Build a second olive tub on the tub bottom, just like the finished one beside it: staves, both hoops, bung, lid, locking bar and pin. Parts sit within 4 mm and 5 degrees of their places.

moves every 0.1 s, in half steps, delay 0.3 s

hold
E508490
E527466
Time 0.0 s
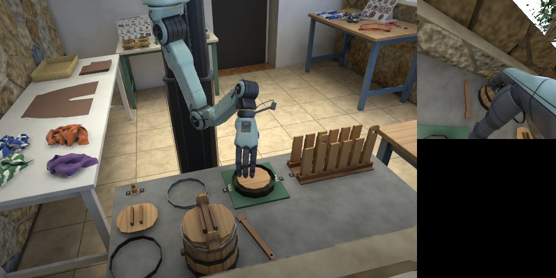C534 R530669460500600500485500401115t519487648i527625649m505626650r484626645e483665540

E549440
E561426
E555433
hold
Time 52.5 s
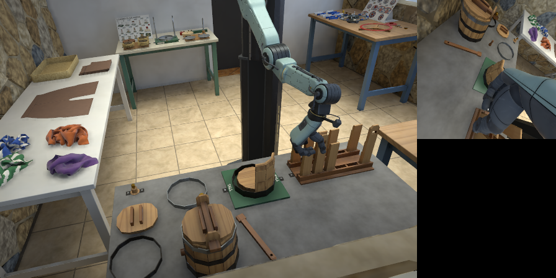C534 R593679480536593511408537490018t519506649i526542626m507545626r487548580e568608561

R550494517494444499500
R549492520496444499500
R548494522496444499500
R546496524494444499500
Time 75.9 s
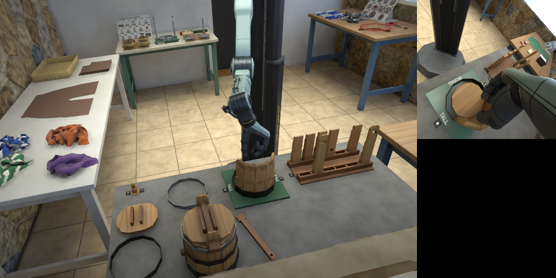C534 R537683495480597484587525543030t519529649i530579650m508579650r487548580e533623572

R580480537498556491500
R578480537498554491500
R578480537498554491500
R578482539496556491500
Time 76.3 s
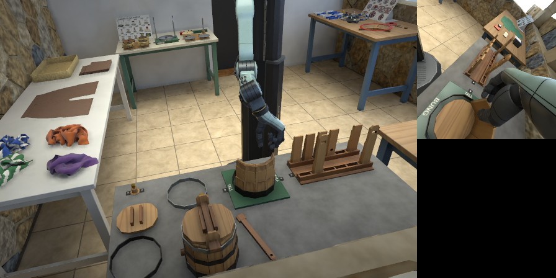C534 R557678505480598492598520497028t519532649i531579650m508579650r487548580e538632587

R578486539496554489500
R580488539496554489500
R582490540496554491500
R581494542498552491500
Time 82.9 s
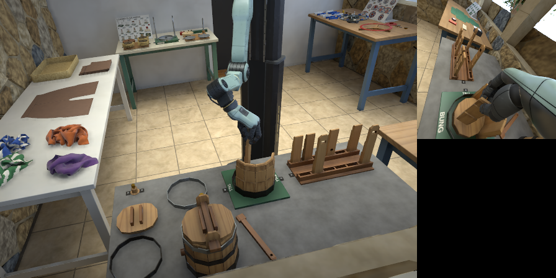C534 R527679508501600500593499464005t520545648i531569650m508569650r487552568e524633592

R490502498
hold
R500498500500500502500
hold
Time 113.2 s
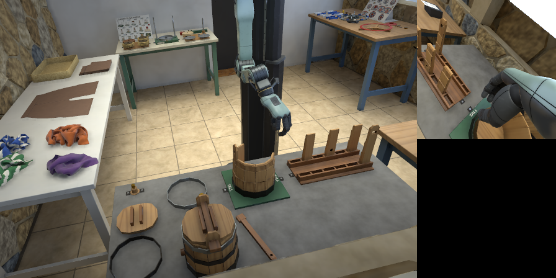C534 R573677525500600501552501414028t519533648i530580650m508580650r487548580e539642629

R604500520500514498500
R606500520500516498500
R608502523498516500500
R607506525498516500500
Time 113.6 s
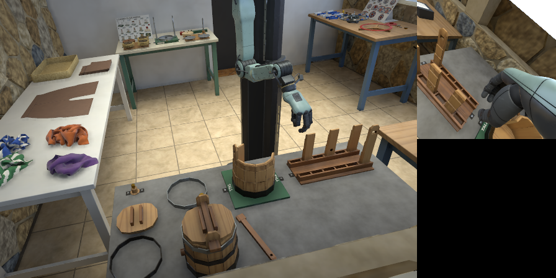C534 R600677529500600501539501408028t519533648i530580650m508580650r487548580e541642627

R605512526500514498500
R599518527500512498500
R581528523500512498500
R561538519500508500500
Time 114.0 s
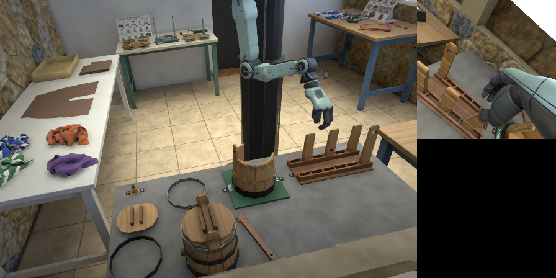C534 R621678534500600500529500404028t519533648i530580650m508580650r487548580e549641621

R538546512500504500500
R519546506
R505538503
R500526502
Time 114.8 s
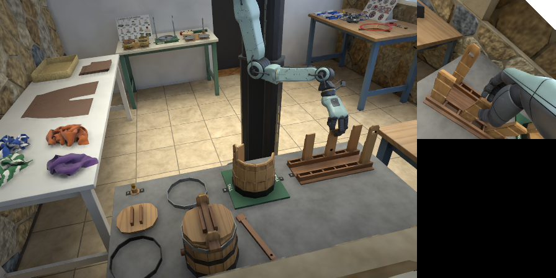C534 R636693539499600500523500403028t519533648i530580650m508580650r487548580e556640618

Rt500502500i500498500m500498500
Rt500504500i500496500m500496500
Ri500496500m500496500
Rt500504500i500496500m500496500
Ri500496500m500496500
Rt500503500i500496500m500496500
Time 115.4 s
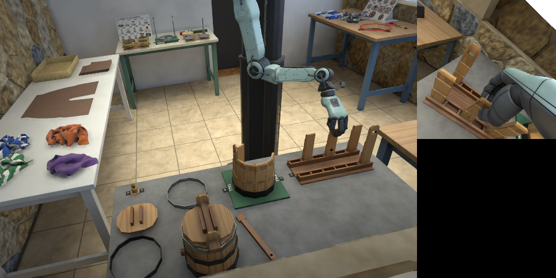C534 R636693539500600500523500403023t519535648i530577650m508577650r487548580e556640618

Rt500503500i500495500m500496500
Rt500503500i500495500m500496500
Rt500503500i500495500m500496500
Rt500503500i500495500m500495500
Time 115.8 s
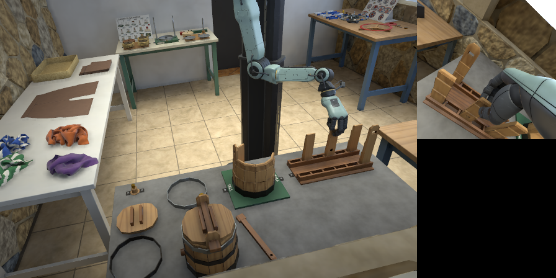C534 R636693539500600500523500403014t519539648i530572650m508572650r487548580e556640618

Rt500499500i500499500m500495500
Rt501508497i499496498m500497498r500500499
Rt502521493i498491496m499493496r500500497
Rt504532487i497486494m499489493r500500496
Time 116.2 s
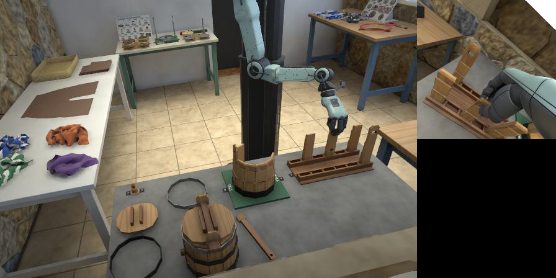C534 R636693539500600500523500403008t519540649i531568650m508568650r487548580e556640618

Rm499488493
Ri498485494m499487493r500500497
Ri498485494r500500497
Rr500500497
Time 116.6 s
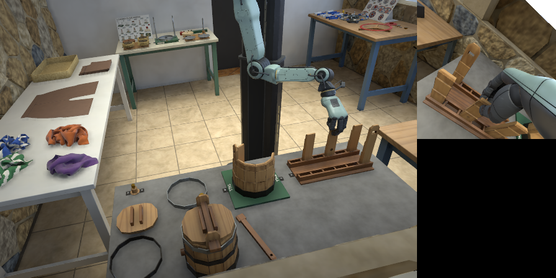C534 R636693539500600500523500403005t519543648i530567650m508567649r487548576e556640618

Rr500501497
R500496500r500501497
R500486500
R500472500r500501497
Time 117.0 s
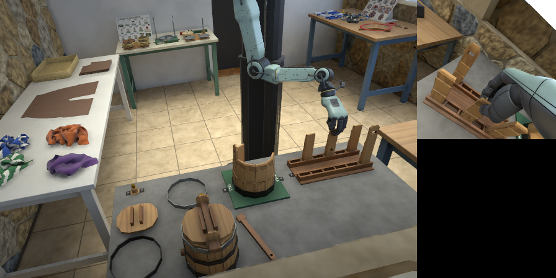C534 R636693539500600500523500403005t519543648i531567650m507567649r487549573e556640619

R498456498
R493450492
R481450482500500500500r499502499
R465458470500498500500
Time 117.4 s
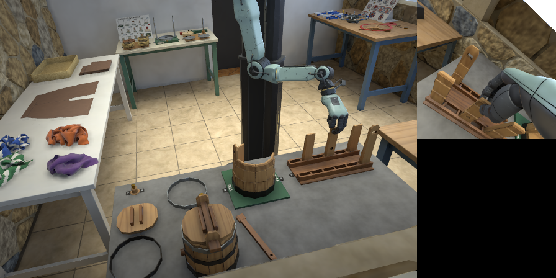C534 R636687538500600500523500403005t519543648i531567650m507567649r487550569e556640618

R446470456500496502500
R425482447500496502500
R411490449500496502500
R401494457498496502500
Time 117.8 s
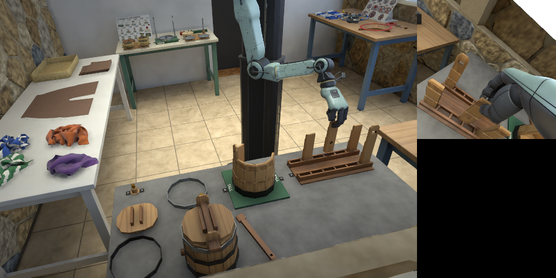C534 R628678532500600500524500403005t519543648i531567650m507567649r486552568e555640617

R396494468498496502500
R394496478
R393498486
R389500491
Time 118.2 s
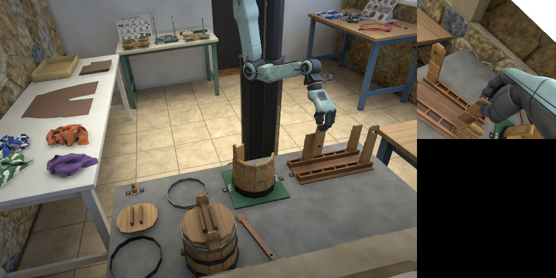C534 R609676523499600499527500404005t519543648i531567650m507567649r486552568e547641619

R388500497500502500500
R389502501
R391504504500504502500
R391506502500506502500
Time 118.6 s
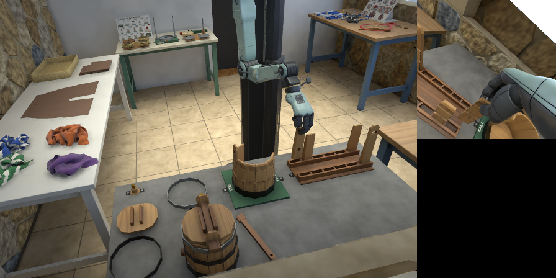C534 R582676520500600499527499404005t519543648i531567650m507567649r486552568e541642626

R391510502502506500500
R392512500502504500500
R398512497
R413512496502504502500
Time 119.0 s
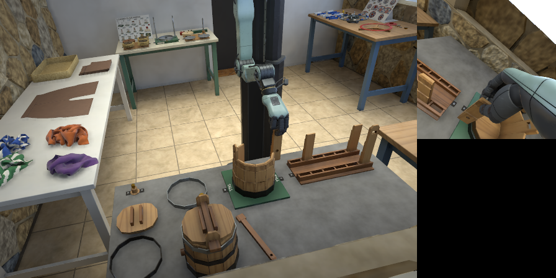C534 R560677520500600499525499403005t519543648i531567650m507567649r486552568e539642632

R441510498
R467506499
R484502499
Rt503528488i496484493
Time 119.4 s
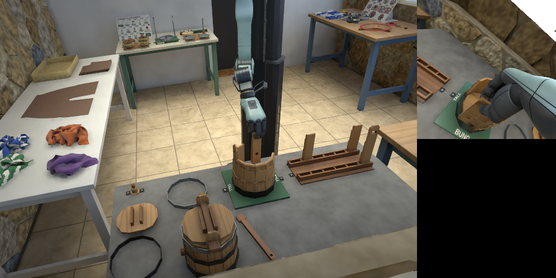C534 R538680520501600500522500403005t519543648i531567650m507567649r486552568e539642631

hold
hold
hold
hold
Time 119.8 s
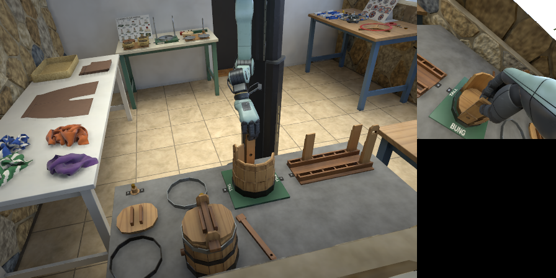C534 R536680520500600500522500403005t519543648i530567650m507567649r486552568e538642631

hold
R494500499498500498500
R490502498
R488506499498500498500
R488510498
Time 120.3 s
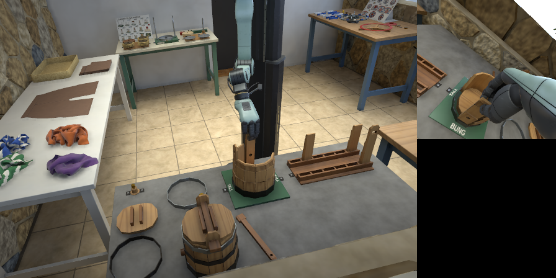C534 R535680519501600499522499403005t519543648i530567650m507567649r486552568e538642631

R490514498498500500500
R492518498
R496524501
R500528500
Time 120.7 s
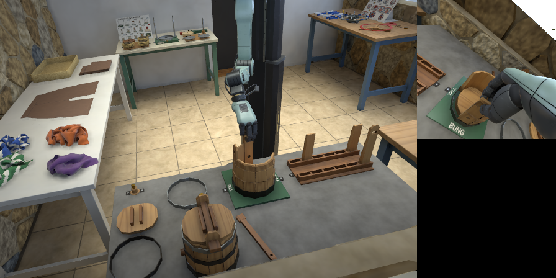C534 R533683519502600498522498403005t519543648i530567650m507567649r486552568e538642631

R500528500
R500526500
R500520502
R500512502
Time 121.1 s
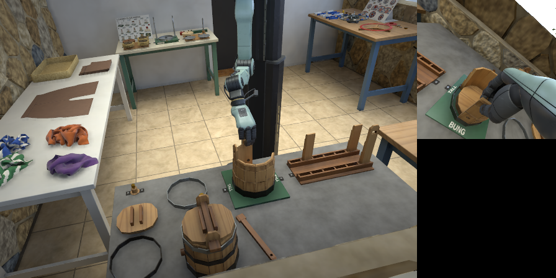C534 R533688519502600498522498403005t519543648i530567650m507567649r486552568e539642631

hold
R500500500
hold
hold
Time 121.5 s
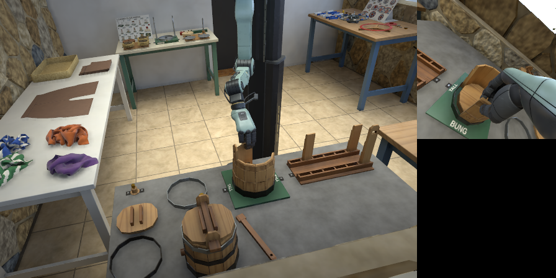C534 R533692519502600498522498403005t519543648i530567650m507567649r486552568e539642632

Rt501514495i499492497m500493497
R500500500t500499500i500499500m500499500
Ri500501500m500501500
hold
Rt500501500i500501500m500501500
Rt500500499i500501500m500501500
Rt500496500i500506500m500505500r500500501
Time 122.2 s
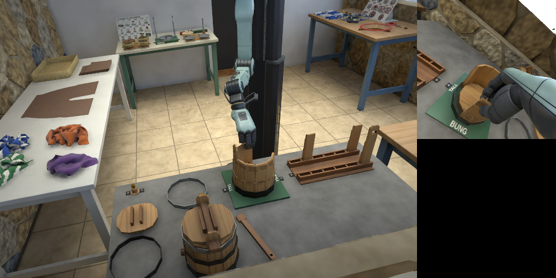C534 R533692519501600498522498403009t519540648i530569650m507569650r486552568e539642632

Rt500494500i500508500m500509500r500498505
Rm501506500r500499506
Rt501498501r500499506
Ri501500500r501499506
Rr501498505
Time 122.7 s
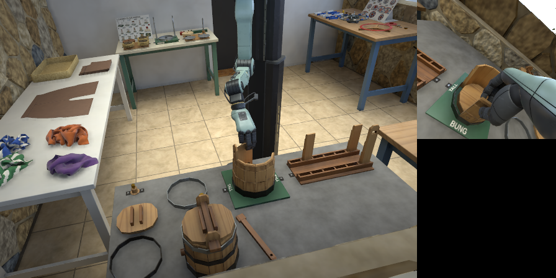C534 R533692519501600498522498403022t519535648i530576650m507576650r486551572e539642632

Rr501498504
Rr500499502
hold
R500494500t500497500i500503500m500503500
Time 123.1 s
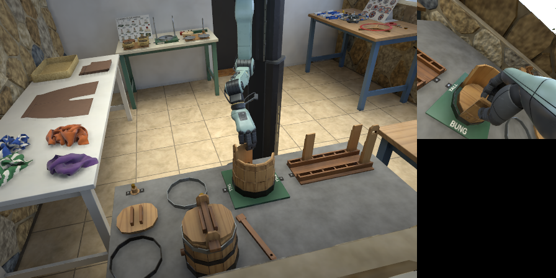C534 R533692519501600498522498403022t520535649i531576650m508577650r487548579e539642632

R500484500
R502470500500498500500t500498500
R508456502
R524452503
R545460508502498500500
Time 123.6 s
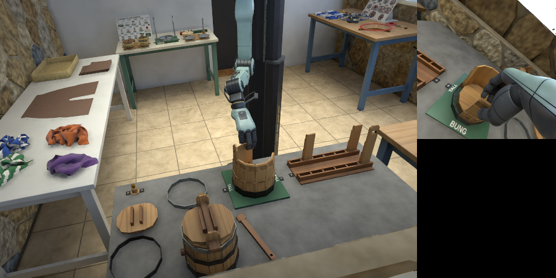C534 R533689519501600498522498403027t519533649i531579650m508579650r487548579e539642632

R569472512
R591482515502496498500
R603490518502496500500
R607496518502496500500
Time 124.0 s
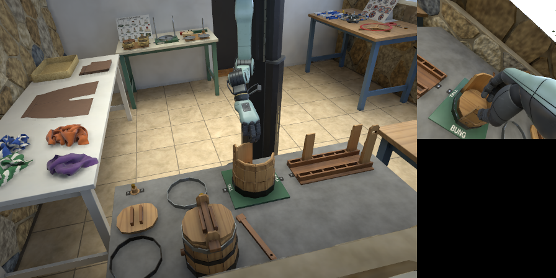C534 R540680520501600499524498403027t519533649i531579650m508579650r487548579e539642633

R607500518
R606502520
R606502520500500498500
R608502519500502498500
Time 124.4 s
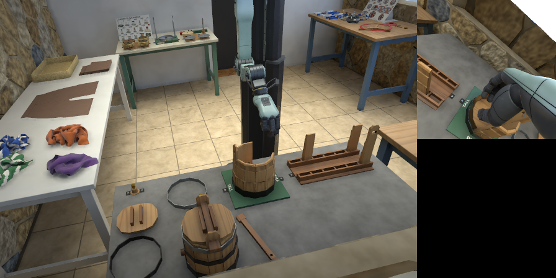C534 R563678524500600500526500404027t519533649i531579650m508579650r487548579e538642634

R607506518500504498500
R601512517500504500500
R587522514
R567532510500502498500
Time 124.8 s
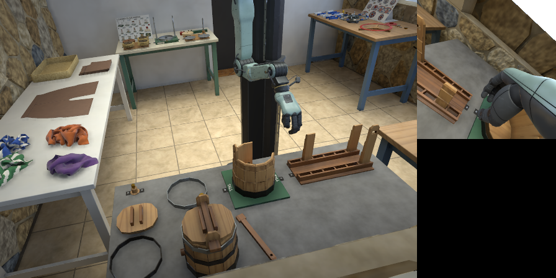C534 R590679529500600500524500403027t519533649i531579650m508579650r487548579e539642631

R543542507
R520546504
R506542501
R500530500
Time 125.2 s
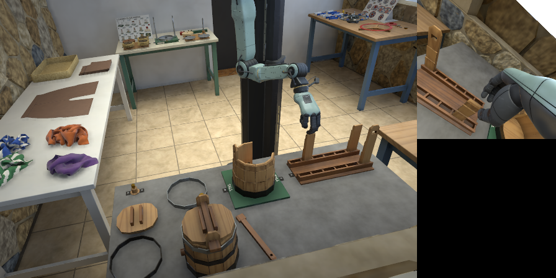C534 R606686532499600500522500403027t519533649i531579650m508579650r487548579e542642627

R500516500
hold
hold
hold
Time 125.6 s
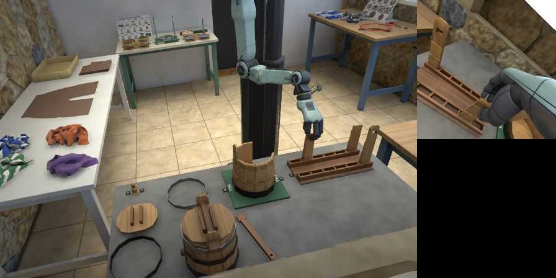C534 R607693532500600500523500403027t519533649i531579650m508579650r487548579e542642627

Rt500505500i500497500m500497500
Rt500506500i500495500m500495500
Rt500506500i500495500
Rt500505500i500495500m500495500
Rt500505500i500495500m500495500
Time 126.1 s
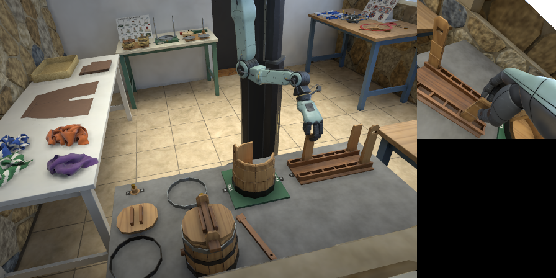C534 R607693532500600500523500403024t519535649i531578650m508578650r487548579e542642627

Rt500505500i500495500m500495500
Rt500505500i500495500m500495500
Rt500500499i500499500m500495500
Rt500507498i499497499m500498499
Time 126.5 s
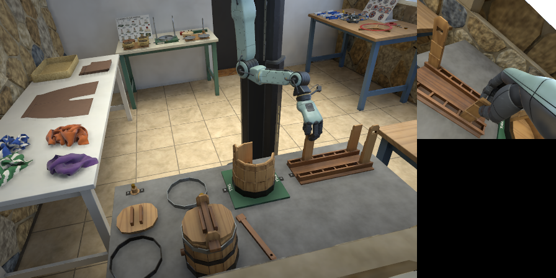C534 R607693532500600500523500403010t520542649i531571650m508571650r487548579e542642627

Rt502520493i498492497m499493496r500500497
Rt503531488i497486495m499489494r500500496
Rt504531487i497485494m499487493
Ri497484494m499485493r500500497
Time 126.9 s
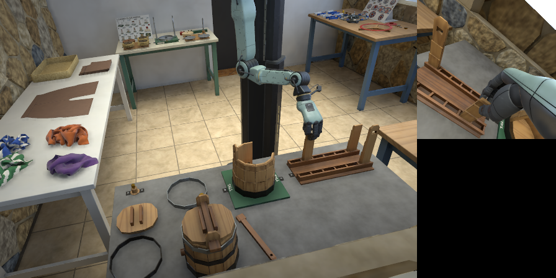C534 R607693532500600500523500403007t520542649i531569650m508569650r487548579e542642627

Rt504530487r500500497
Rr500500497
Rr500501497
Rr500501497
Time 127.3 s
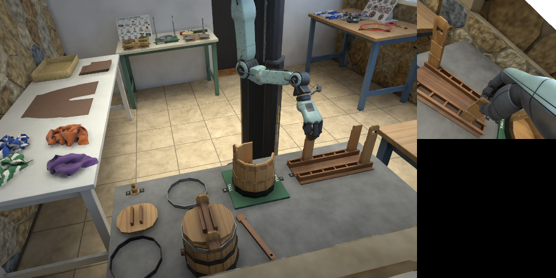C534 R607693532500600500523500403005t519545648i531569650m508569650r487549575e542642627

R500494502
R500486502r500501497
R500472500
R498456498
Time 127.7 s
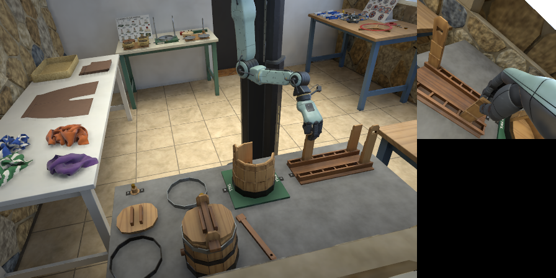C534 R607693532500600500523500403005t519545648i531569650m508569650r487549571e542642627

R491450496502504500500r500502499
R481450494502506500500
R463460490502510500500
R440476485504516501500
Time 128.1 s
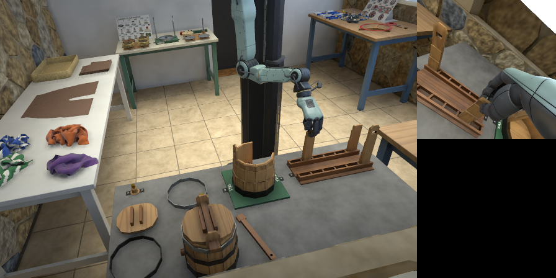C534 R606684532500600500521500402005t519545648i531569650m508569650r487551568e542642627

R418490481506520501500
R405498476504524501500
R399502477502526500500
R398506479502526502500
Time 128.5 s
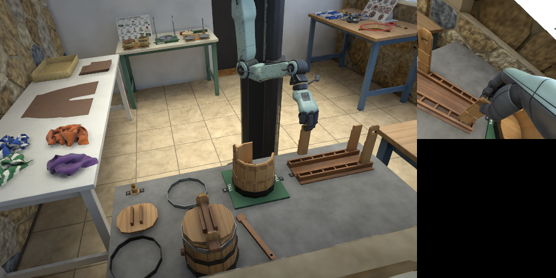C534 R593678529500600503510503401005t519545648i531569650m508569650r487552568e541642627

R398506479500526502500
R397504476495526503500
R399504477495524503500
R407506476495522503500
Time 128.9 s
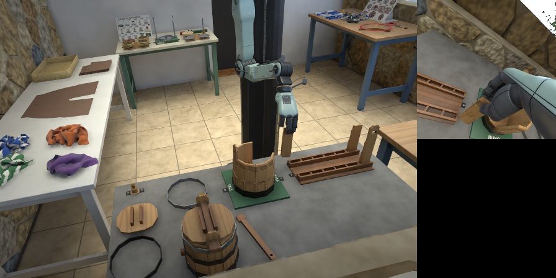C534 R573679524501600504493504400005t519545648i531569650m508569650r487552568e539642630

R426506480495518503500
R451504488497514504500
R473502492
R489500496
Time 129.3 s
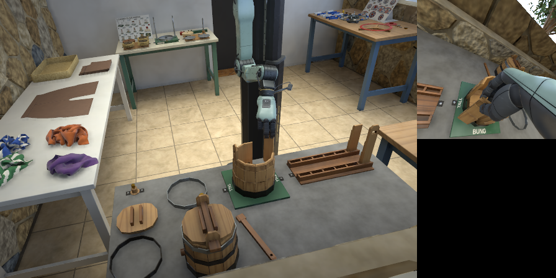C534 R550680519501600501474501403005t519545648i531569650m508569650r487552568e539642631

R496500499500502502500
hold
hold
hold
